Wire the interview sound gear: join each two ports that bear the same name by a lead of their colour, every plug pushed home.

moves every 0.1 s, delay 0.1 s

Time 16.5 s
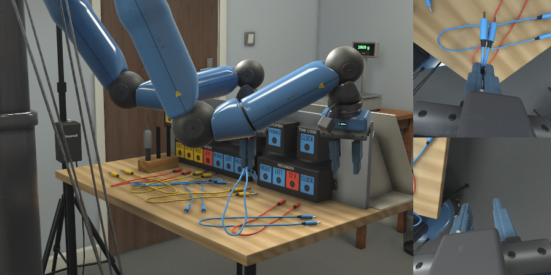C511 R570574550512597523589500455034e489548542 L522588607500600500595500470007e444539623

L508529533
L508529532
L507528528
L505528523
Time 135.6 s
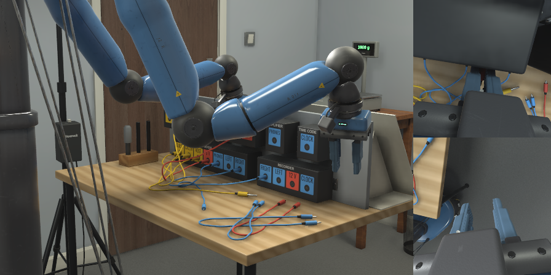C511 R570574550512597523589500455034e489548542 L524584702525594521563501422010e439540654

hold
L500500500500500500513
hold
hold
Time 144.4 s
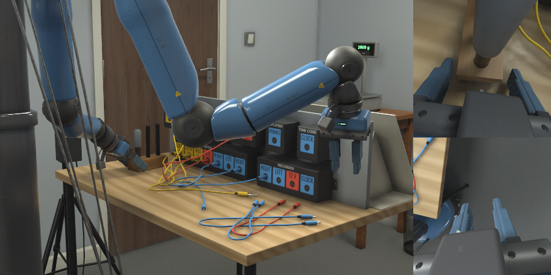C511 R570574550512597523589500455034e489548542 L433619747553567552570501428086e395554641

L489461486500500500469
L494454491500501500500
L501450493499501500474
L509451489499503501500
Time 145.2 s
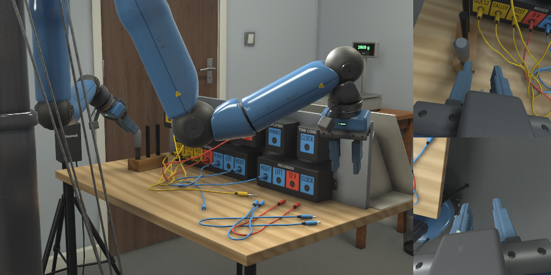C511 R570574550512597523589500455034e489548542 L434585733554571546564501424031e394554627

L534498456496511505500
L533502456496511505500
L533502455496511505500
L533501455496511505500
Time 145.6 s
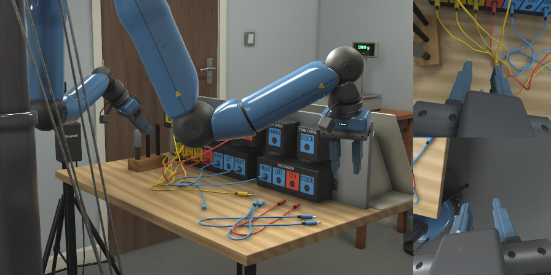C511 R570574549512597523589500455034e489548542 L449583714554577534552501415031e390553620

L533501455496511505500
L533502456497511506500
L533502456497511506500
L533501456497511506500
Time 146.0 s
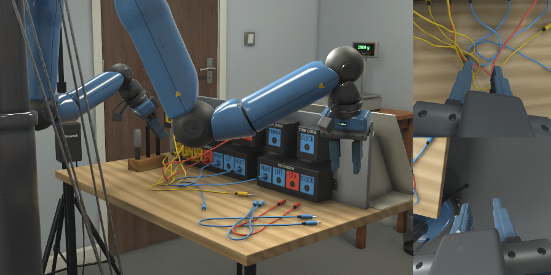C511 R570574549512597523589500455034e489548542 L463584694551583522538501407031e385553620

L533501456497511506500
L533501456498511506500
L533502456498511506500
L534503457498511506500
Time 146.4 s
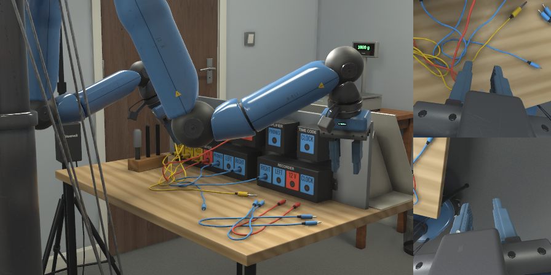C511 R570574549512597523589500455034e489548542 L477584675545589511523501403031e385553627

L536505461498511507500
L540513471498509506500
L542522483499508505500
L540530498499506503500
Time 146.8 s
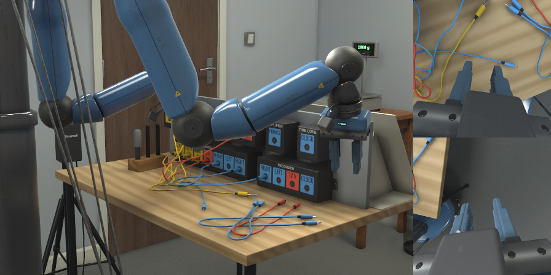C511 R570574549512597523589500455034e489548542 L492587658537593503508500400031e397554633

L537534511499503501500
L534536519
L532535521500501500500
L525528518
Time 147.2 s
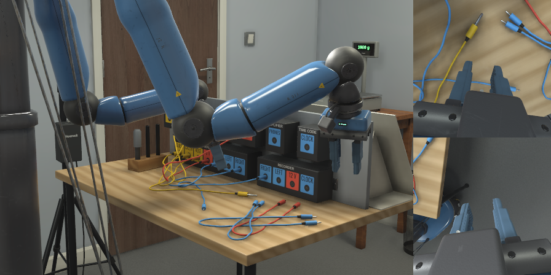C511 R570574549512597523589500455034e489548542 L509602661533594500502500400031e413552638

L518520513
L510510508
hold
hold
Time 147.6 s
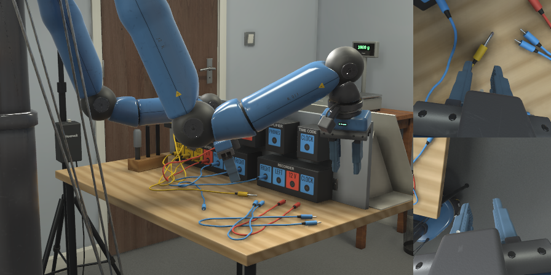C511 R570574550512597523589500455034e489548542 L517611667533594500501500400031e422550641

L499500500
hold
hold
L506509503500499500505
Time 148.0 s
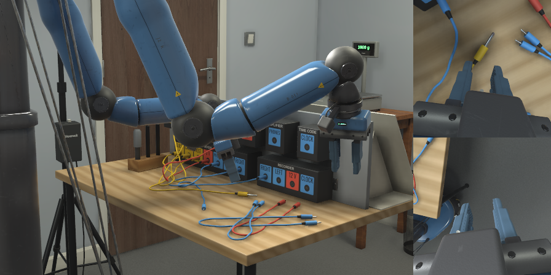C511 R570574549512597523589500455034e489548542 L517611667534594500502500400031e422550641

L512518506
L512522506
L510521504501499499500
L506517502
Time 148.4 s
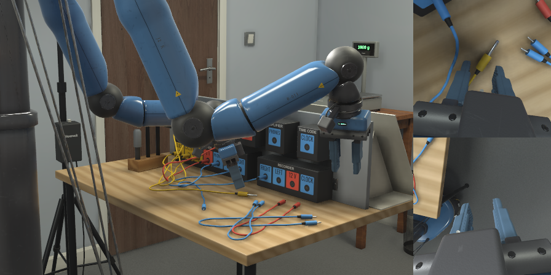C511 R570574549512597523589500455034e489548542 L521617668533594501502500400036e427548643

L502513500
L501507500
hold
hold
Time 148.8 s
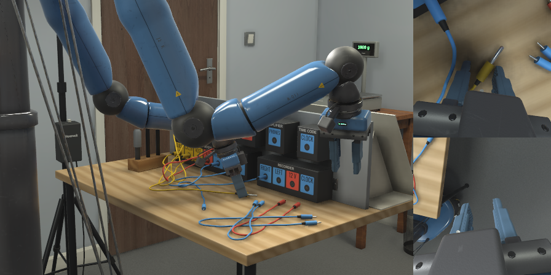C511 R570574549512597523589500455034e489548542 L523623669534594502503501400036e429546644

L500501500500500500464
hold
hold
hold
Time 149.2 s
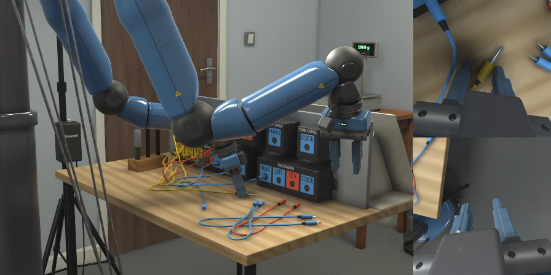C511 R570574549512597523589500455034e489548542 L523623669534594501503500400031e429546644

hold
hold
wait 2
L500487501
L497473500500499500500
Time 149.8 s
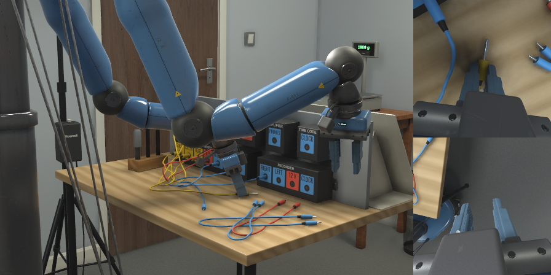C511 R570574549512597523589500455034e489548542 L523623669534594501503500400013e429546644

L487467495500497500500
L474469489500494500500
L461476484500490500500
L453484481500488500500
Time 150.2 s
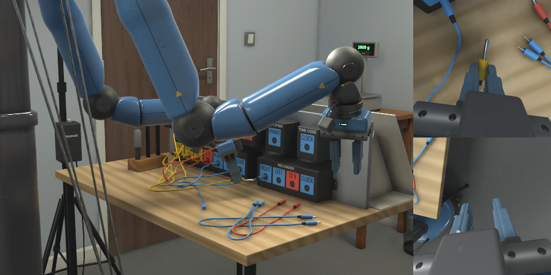C511 R570574550512597523589500455034e489548542 L517611667535594503508501400013e421550641

L450488479499488500500
L450489480499488501500
L450489482500486501500
L450489485500485500500
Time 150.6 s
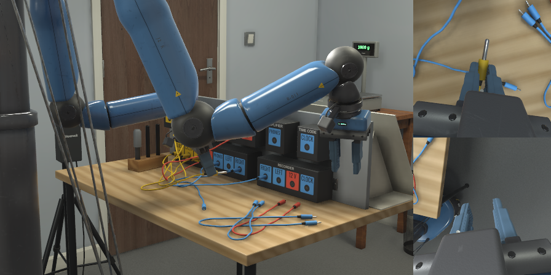C511 R570574549512597523589500455034e489548542 L496604659533594509526500403013e399554634

L453491492500483500500
L456492499500482501500
L461493506500481501500
L465494510500481500500
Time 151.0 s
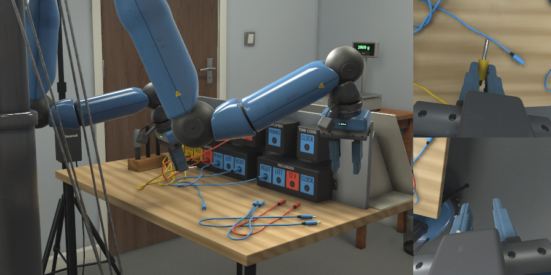C511 R570574549512597523589500455034e489548542 L476600655530594517549500413013e380553630

L469495513500481500500
L470495514500481500500
L469495516500481500500
L468495518500482501500
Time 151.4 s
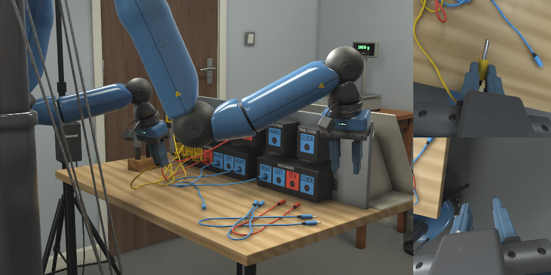C511 R570574549512597523589500455034e489548542 L461597660524594525572500431013e370551626

L466494524499482501500
L464493530499482501500
L464492535498484502500
L466492540497488502500
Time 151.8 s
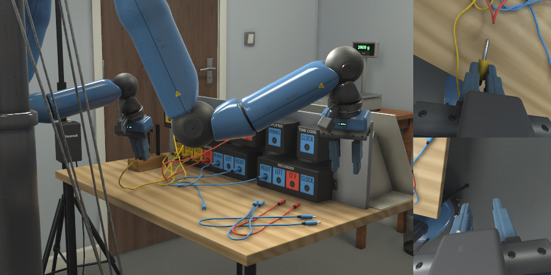C511 R570574549512597523589500455034e489548542 L446595671516594529589499453013e366548618

L469491543497490502500
L470491544497492502500
L470492545497493502500
L471492546497493502500
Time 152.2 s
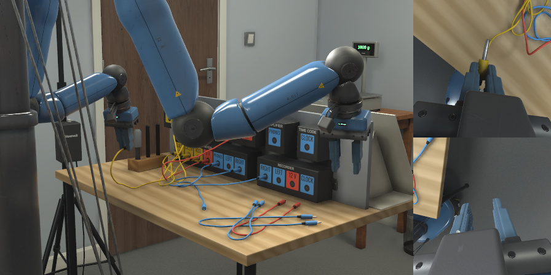C511 R570574549512597523589500455034e489548542 L432591689509596526595499469013e379550612

L472491547498496502500
L475491548499500501500
L479491550500505500500
L482491552502509500500
